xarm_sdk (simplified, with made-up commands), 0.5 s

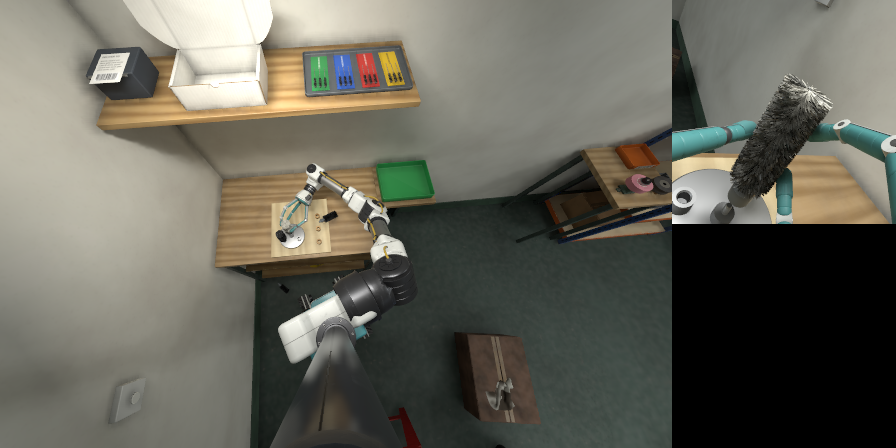R 481 12 952, -49 85 -19, 86 51 4, 45, tips 0 -34 199, 23 13 199, -23 14 198. Base. Camera 28 -33 1981, 32 -16 -93, -46 -89 0
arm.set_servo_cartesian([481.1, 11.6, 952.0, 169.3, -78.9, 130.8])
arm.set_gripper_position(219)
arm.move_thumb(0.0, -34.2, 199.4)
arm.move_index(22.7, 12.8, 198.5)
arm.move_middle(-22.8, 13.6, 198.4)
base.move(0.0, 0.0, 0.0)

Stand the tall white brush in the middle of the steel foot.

arm.set_servo_cartesian([480.4, 12.4, 949.0, 176.7, -79.8, 123.2])
arm.set_gripper_position(146)
arm.move_thumb(0.0, -19.1, 196.3)
arm.move_index(19.3, 3.5, 196.6)
arm.move_middle(-18.0, 2.1, 195.7)
base.move(0.1, 0.0, 0.0)
